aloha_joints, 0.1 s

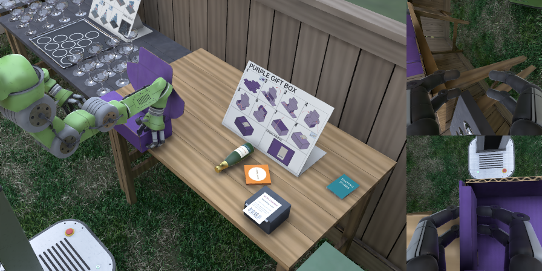R joints -10 19 52 11 49 -134 -31, 498 -127 793, -39 -7 -92, -1 100 -7, 5, tips 19 -11 128, 18 10 128, -18 11 128, -18 -11 128. L joints 47 2 46 18 83 -111 -87, 449 327 714, 33 -71 -62, -25 56 -79, 46, tips 18 31 131, 18 -31 131, -18 -31 131, -18 31 131. Torso joints 695. Base. Camera -180 -1188 2033, 49 53 -69, 73 -68 0
[0.825, 0.037, 0.794, 0.321, 1.446, -1.938, -1.515, 0.37, 0.018, 0.031, 0.131, 0.018, -0.031, 0.131, -0.018, -0.031, 0.131, -0.018, 0.031, 0.131, -0.167, 0.331, 0.905, 0.200, 0.860, -2.334, -0.535, 0.04, 0.019, -0.011, 0.128, 0.018, 0.010, 0.128, -0.018, 0.011, 0.128, -0.018, -0.011, 0.128, 0.695, 0.000, 0.000, 0.000]

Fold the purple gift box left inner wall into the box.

[0.788, 0.083, 0.667, 0.329, 1.409, -1.812, -1.598, 0.37, 0.018, 0.031, 0.131, 0.018, -0.031, 0.131, -0.018, -0.031, 0.131, -0.018, 0.031, 0.131, -0.162, 0.408, 0.819, 0.154, 0.870, -2.340, -0.534, 0.00, 0.019, -0.001, 0.121, 0.018, -0.006, 0.117, -0.018, -0.005, 0.117, -0.018, 0.006, 0.117, 0.695, 0.000, 0.000, 0.000]
